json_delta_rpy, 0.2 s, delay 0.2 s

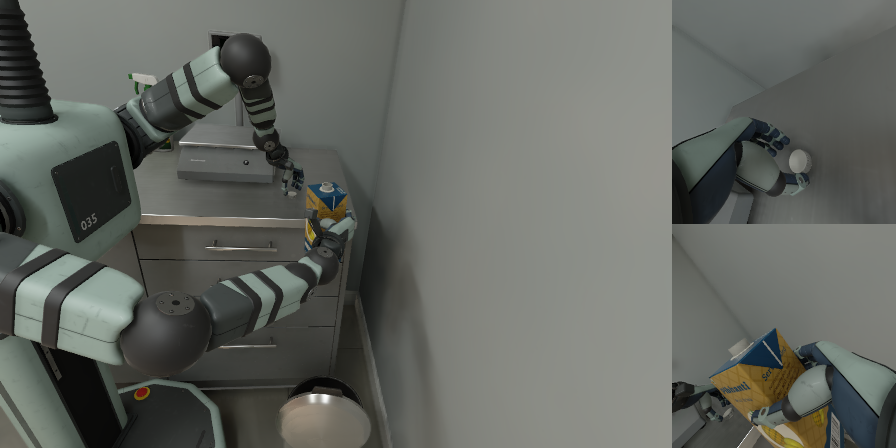R 498 224 1007, -51 86 -8, 86 51 1, 66, tips 12 -1 105, 17 77 106, 3 77 105, -11 77 102. L 362 483 935, 0 0 -100, -50 -86 0, 45, tips 13 -12 104, 18 -69 105, 4 -71 105, -11 -70 102. Camera 545 -480 1395, -3 86 -50, 99 9 9

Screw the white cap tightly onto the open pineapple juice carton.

{"right": {"grip": 0.63}, "left": {"position": {"x": -0.4, "y": -0.2, "z": -6.3}, "grip": 0.59}}
